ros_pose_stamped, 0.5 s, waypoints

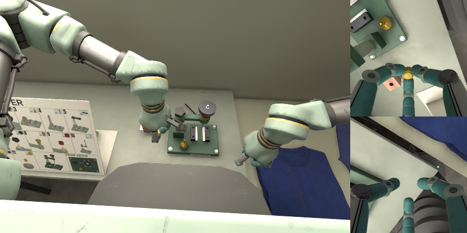R 297 -229 108, 0 1 -100, -100 2 0, 34, tips 0 -25 147, 22 12 147, -21 12 147. L 356 73 159, 0 0 -100, -100 1 0, 13, tips 0 14 146, 13 -7 146, -13 -7 146. Base. Head 3 56. Camera 97 2 647, 55 3 -83, 5 -100 0
right_pose: {position: {x: 0.2970, y: -0.2292, z: 0.1078}, orientation: {x: -0.701, y: 0.713, z: 0.004, w: 0.003}}
right_gripper: {position: 0.0336}
right_thumb: {thumb_x: 0.0000, thumb_y: -0.0248, thumb_z: 0.1470}
right_index: {index_x: 0.0217, index_y: 0.0122, index_z: 0.1466}
right_middle: {middle_x: -0.0214, middle_y: 0.0124, middle_z: 0.1468}
left_pose: {position: {x: 0.3559, y: 0.0729, z: 0.1591}, orientation: {x: -0.704, y: 0.710, z: 0.002, w: 0.000}}
left_gripper: {position: 0.0128}
left_thumb: {thumb_x: 0.0000, thumb_y: 0.0136, thumb_z: 0.1459}
left_index: {index_x: 0.0129, index_y: -0.0073, index_z: 0.1461}
left_middle: {middle_x: -0.0128, middle_y: -0.0073, middle_z: 0.1461}
base: {forward: 0.0000, left: 0.0000, turn_left: 0.000}
head: {pan: 0.051, tilt: 0.978}

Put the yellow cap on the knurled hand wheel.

right_pose: {position: {x: 0.2971, y: -0.2293, z: 0.1078}, orientation: {x: -0.701, y: 0.713, z: 0.004, w: 0.003}}
right_gripper: {position: 0.0339}
right_index: {index_x: 0.0219, index_y: 0.0121, index_z: 0.1471}
right_middle: {middle_x: -0.0215, middle_y: 0.0129, middle_z: 0.1471}
left_pose: {position: {x: 0.4075, y: -0.0480, z: 0.2658}, orientation: {x: -0.704, y: 0.710, z: -0.003, w: 0.000}}
left_gripper: {position: 0.0000}
left_thumb: {thumb_x: 0.0000, thumb_y: 0.0049, thumb_z: 0.1418}
left_index: {index_x: 0.0008, index_y: -0.0009, index_z: 0.1397}
left_middle: {middle_x: -0.0014, middle_y: -0.0009, middle_z: 0.1397}
